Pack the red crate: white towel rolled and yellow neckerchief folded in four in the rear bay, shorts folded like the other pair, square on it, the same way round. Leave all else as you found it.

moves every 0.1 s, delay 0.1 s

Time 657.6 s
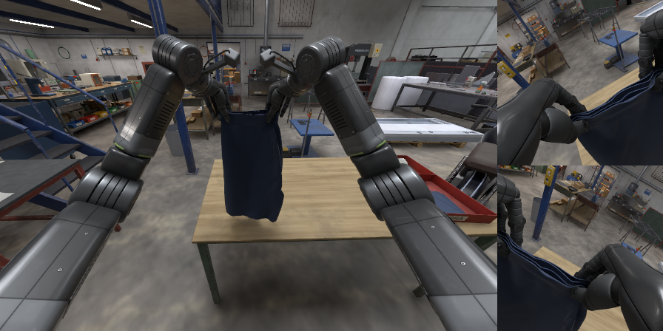C533 R516538385473594522488474596000t516538625i522553626m504553625r489544620l473549610e572557314 L483538383525594523494526403000t515460625i523445627m509444627r487453621l472451609e430558313

R482483488 L482481488
R483484489 L483482489
R486485490e492485500 L484483490
R491491493 L490489493
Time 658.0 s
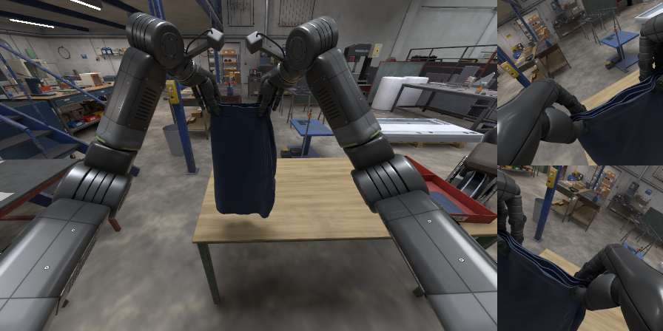C533 R509532381473594522488474596000t516538625i522553626m504553625r489544620l473549610e568552314 L476531380525594524494526404000t515460625i523445627m509444627r487453621l472451609e427554312

hold
R501499499
hold
hold
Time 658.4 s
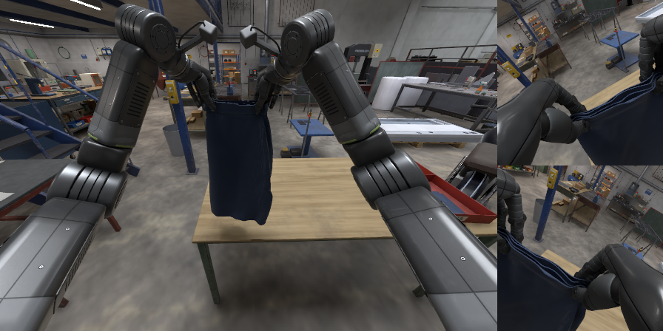C533 R507531380473594522488475596000t516538625i522553626m504553625r489544620l473549610e567549314 L474529379525594523494526404000t515460625i523445627m509444627r487453621l472451609e426553312

R501498498
hold
R501498497
R502498497
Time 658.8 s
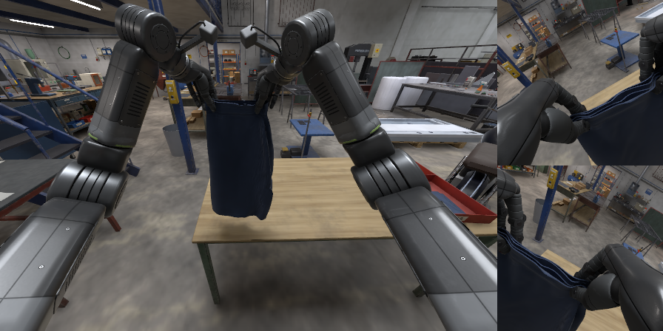C533 R507531380473594522488475596000t516538625i522553626m504553625r489544620l473549610e567549314 L474529379525594523494526404000t515460625i523445627m509444627r487453621l472451609e425553312

hold
R501498498
hold
hold
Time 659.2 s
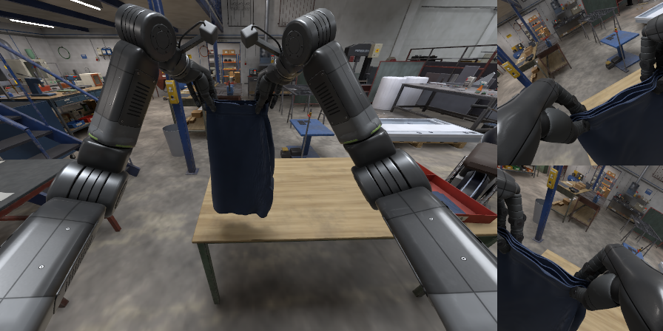C533 R507531379473594522488475596000t516538625i522553626m504553625r489544620l473549610e567549314 L474529379525594523494526404000t515460625i523445627m509444627r487453621l472451609e425553312

hold
B500499500
B501495500
B502491500
